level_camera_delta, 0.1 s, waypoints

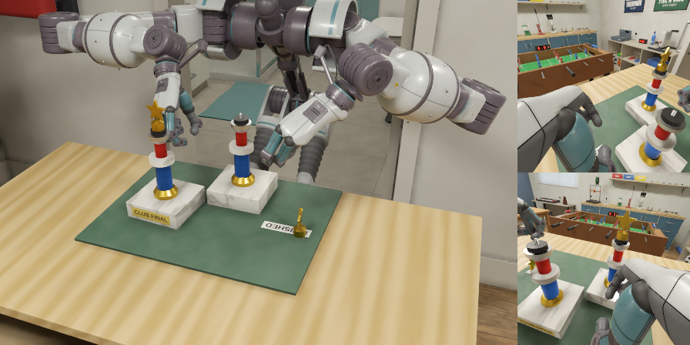R -176 601 1182, 38 91 -15, -36 0 -93, 23, tips 24 28 133, 25 88 135, 9 55 93. L 37 555 1012, -35 88 33, 63 -4 78, 23, tips 24 -28 133, 25 -88 135, 9 -54 93. Camera 1558, -1 51 86, 100 1 0

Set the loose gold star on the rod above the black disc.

R500500500500500500501t500500500i500501500m500499500 L551542451501478508501t500500500i500500500m500500499
